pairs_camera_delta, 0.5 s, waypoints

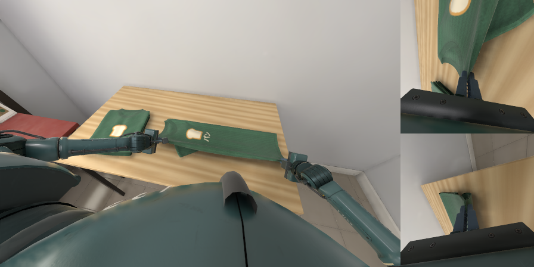R 393 131 628, 13 -2 99, -16 99 5, 4. L -222 34 718, 10 -2 99, -16 99 3, 4. Base. Head 12 50. Camera 627, 0 -64 -77

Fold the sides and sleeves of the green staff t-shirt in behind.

R: position x=-3 y=+18 z=-3 rotation rx=-1.9 ry=-0.1 rz=+0.0 grip=-4 | L: position x=-3 y=+17 z=-3 rotation rx=-1.9 ry=-0.4 rz=+0.4 grip=-4 | head pan=-0.1 tilt=-0.2
